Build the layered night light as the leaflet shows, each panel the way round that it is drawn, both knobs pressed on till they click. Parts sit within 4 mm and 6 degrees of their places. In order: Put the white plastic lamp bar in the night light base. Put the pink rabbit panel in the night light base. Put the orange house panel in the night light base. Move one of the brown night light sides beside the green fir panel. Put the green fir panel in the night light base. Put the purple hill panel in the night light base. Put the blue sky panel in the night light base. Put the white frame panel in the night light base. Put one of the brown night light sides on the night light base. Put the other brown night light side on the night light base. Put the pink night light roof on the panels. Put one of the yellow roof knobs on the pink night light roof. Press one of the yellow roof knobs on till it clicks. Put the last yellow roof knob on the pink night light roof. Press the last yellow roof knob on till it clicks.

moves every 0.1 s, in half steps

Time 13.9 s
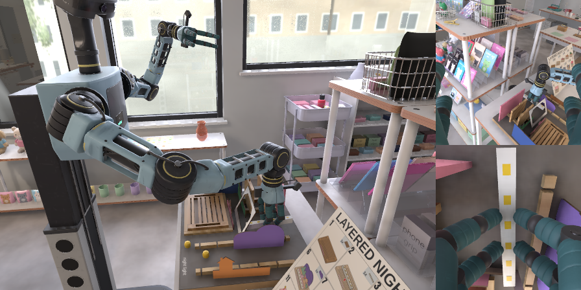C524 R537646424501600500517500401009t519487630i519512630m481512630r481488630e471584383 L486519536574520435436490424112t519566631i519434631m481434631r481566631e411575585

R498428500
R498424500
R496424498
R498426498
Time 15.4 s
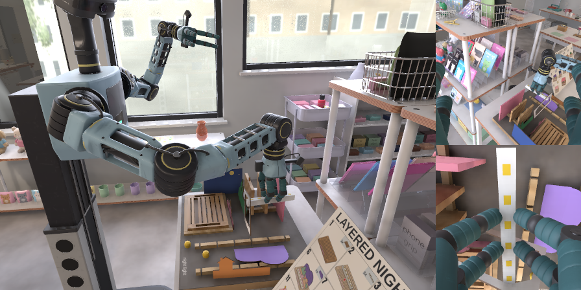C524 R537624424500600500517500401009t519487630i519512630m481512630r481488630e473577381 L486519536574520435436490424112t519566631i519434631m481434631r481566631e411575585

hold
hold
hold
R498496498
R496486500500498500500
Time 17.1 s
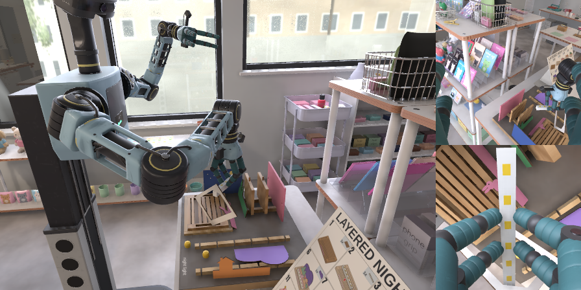C524 R502617439500600500586500448009t519487630i519512630m481512630r481488630e469575370 L486519536574520435436490424112t519566631i519434631m481434631r481566631e411575585

R387558543500420504500
R391574542500424504500
R400588539502430504500
R419596530502444502500
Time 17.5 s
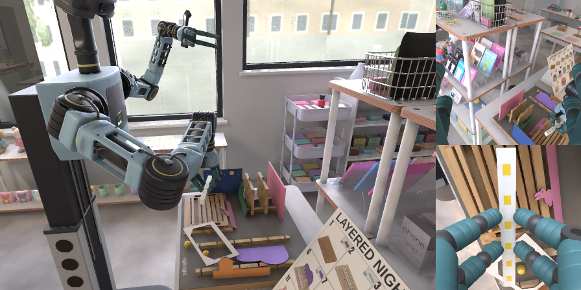C524 R487627445499600499599501485009t519487630i519512630m481512630r481488630e468580372 L486519537574520435436490424112t519566631i519434631m481434631r481566631e411574585

R438598522502458502500
R461586512
R479568506502488500500
R492542501
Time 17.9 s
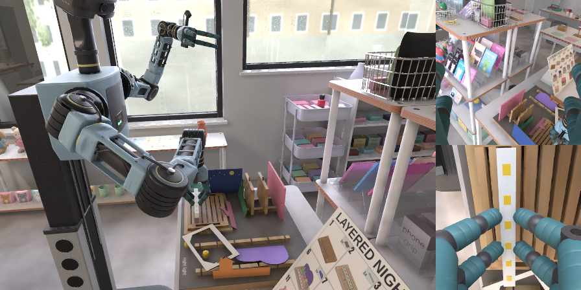C524 R477642449498600499600502507009t519487630i519512630m481512630r481488630e466586374 L486519537574520435436490424112t519566631i519434631m481434631r481566631e411574585

R496520498
hold
hold
hold
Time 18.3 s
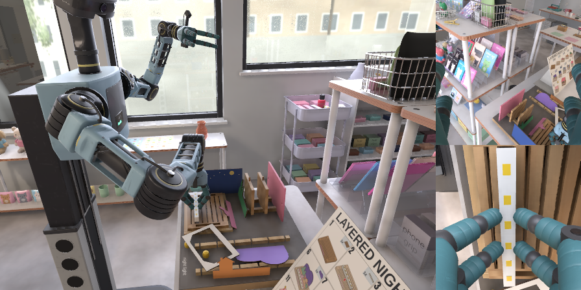C524 R477646449498600500600502509009t519487630i519512630m481512630r481488630e466587374 L486519537574520435436490424112t519566631i519434631m481434631r481566631e411575585

R498504500
R496508500500500498500
R496514500
R496514500498500498500
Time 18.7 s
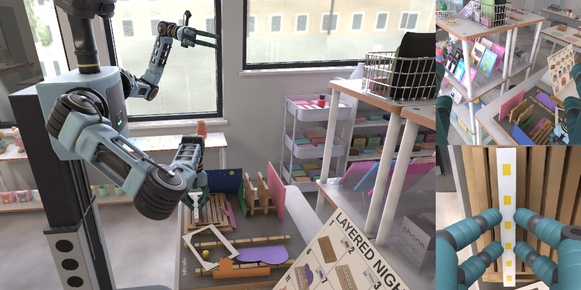C524 R477648450499600500600501509009t519487630i519512630m481512630r481488630e465587374 L486519537574520435436490424112t519566631i519434631m481434631r481566631e411575585

R498514500
R498514498
R498510498
hold
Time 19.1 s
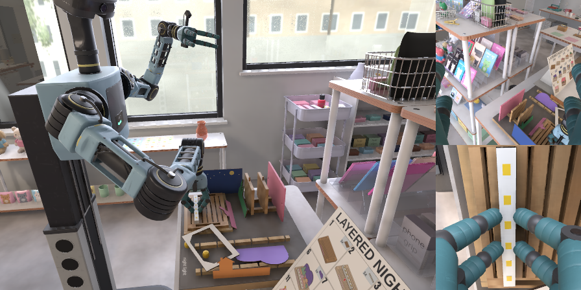C524 R477650450499600499600501508009t519487630i519512630m481512630r481488630e465588375 L486519537574520435436490424112t519566631i519434631m481434631r481566631e411575585

hold
hold
Rt500506498i500490496m500489495r500511495
Rt500502500i500496499m500496499r500504499
Rt500499500i500501500m500501500r500499500
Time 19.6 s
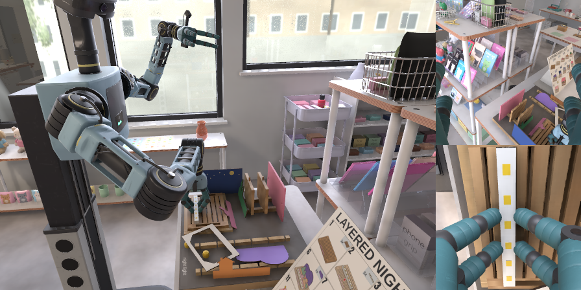C524 R477650450499600499600501509010t519487631i519512630m481513630r481487631e465588375 L486519537574520435436490424112t519566631i519434631m481434631r481566631e411575585

Rt500497500i500503500m500503500r500497500
Ri500503500m500503500r500497500
Rt500498500
Ri500502500
hold
Ri500502500m500501500r500499500
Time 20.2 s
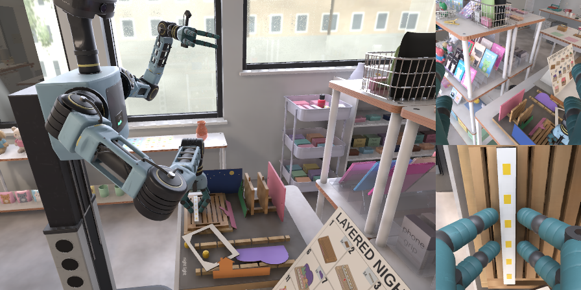C524 R477650450499600499600501509017t519483631i519516630m481516631r481483631e465588375 L486519537574520435436490424112t519566631i519434631m481434631r481566631e411575585

Rt500499500
Ri500502500m500502500r500498500
Rt500499500
Rt500499500
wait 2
R500488498502498498500
R504474500
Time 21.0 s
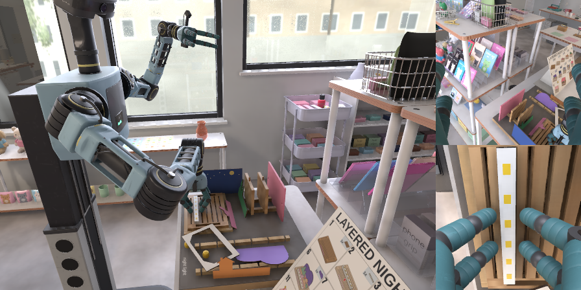C524 R477650450500600499600500509020t519482631i519518631m481518631r481482631e465588375 L486519537574520435436490424112t519566631i519434631m481434631r481566631e411575585

R514458501507498495500t500503499i500496499m500495498r500506498
R528450505511500493500t500502500i500498500m500498500r500502500
R553450511517498486500t500503500i500496499m500495499r500505499
R575454517526496482500t500500501i500500501m500500501r500499501
